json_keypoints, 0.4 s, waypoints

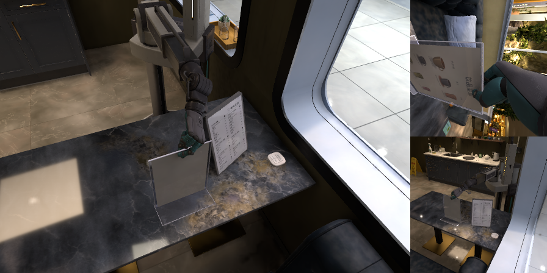R 723 454 346, 64 -43 -63, 57 82 1, 0, tips 17 43 120, 23 58 122, 7 56 122, -8 28 65, -16 31 56. Camera 1211 704 1024, -64 -22 -74, -36 93 3
{"arm": {"points": [646.3, 505.9, 422.0, 717.7, 445.9, 345.8, 729.0, 462.4, 346.1], "thumb": [16.9, 43.2, 120.4], "index": [23.1, 57.7, 121.8], "middle": [7.1, 56.0, 122.0], "ring": [-7.9, 28.5, 65.0], "little": [-16.4, 30.9, 56.5]}}

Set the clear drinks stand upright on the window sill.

{"arm": {"points": [525.9, 605.4, 453.7, 609.5, 563.9, 377.6, 616.7, 582.7, 377.9], "thumb": [18.0, 70.2, 104.4], "index": [20.8, 43.7, 116.8], "middle": [4.8, 40.3, 113.2], "ring": [-8.2, 28.4, 63.7], "little": [-15.7, 30.9, 57.4]}}
